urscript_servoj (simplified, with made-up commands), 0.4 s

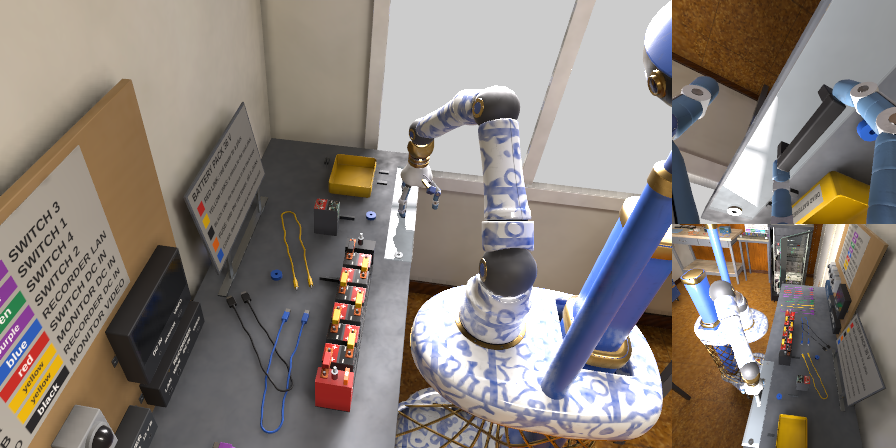R joints 79 42 16 96 -16 45 -54, 254 -457 69, -1 0 -100, 100 -1 -1, 103, tips 0 -67 147, 50 25 149, -50 25 148. Torso joints 557. Base. Camera 304 771 1075, 11 -73 -67, -99 -16 2
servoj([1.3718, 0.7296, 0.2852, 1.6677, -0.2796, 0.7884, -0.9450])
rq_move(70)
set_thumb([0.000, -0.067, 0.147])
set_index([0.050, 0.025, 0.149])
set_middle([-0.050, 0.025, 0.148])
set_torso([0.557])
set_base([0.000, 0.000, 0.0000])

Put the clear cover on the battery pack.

servoj([1.3922, 0.5640, 0.3240, 1.6070, -0.2102, 1.0102, -0.9898])
rq_move(97)
set_index([0.037, 0.023, 0.149])
set_middle([-0.037, 0.023, 0.148])
